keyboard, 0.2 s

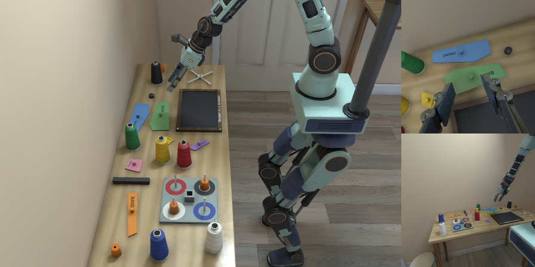R -105 876 1256, -51 86 2, 3 0 100, 50. Base. Camera 1057, 1 67 74, 100 -1 0

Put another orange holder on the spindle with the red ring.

> a6 w48 e4
